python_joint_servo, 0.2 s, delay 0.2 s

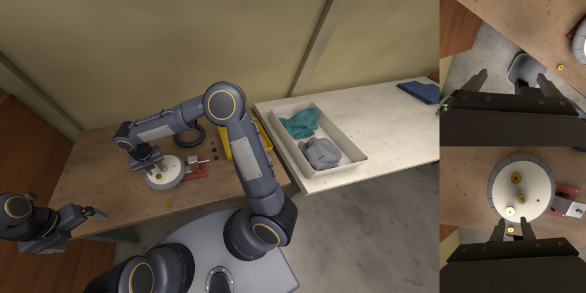R joints -29 53 24 83 -36 67 59, 412 115 947, -1 0 -100, 12 -99 0, 34. L joints 0 -14 -17 129 -27 62 16, 252 338 991, 0 0 -100, 36 -93 0, 110. Torso joints 504. Base. Camera 40 -27 1509, 55 -23 -80, -38 -92 0
right.servo_j([-0.499, 0.922, 0.421, 1.453, -0.620, 1.177, 1.033])
right.gripper.move(0.034)
left.servo_j([-0.002, -0.252, -0.303, 2.244, -0.467, 1.074, 0.279])
left.gripper.move(0.110)
torso.move(0.504)
base.move(0.000, 0.000, 0.000)

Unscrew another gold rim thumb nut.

right.servo_j([-0.564, 0.979, 0.211, 1.232, -0.468, 1.217, 1.700])
left.servo_j([-0.002, -0.254, -0.302, 2.243, -0.467, 1.077, 0.279])
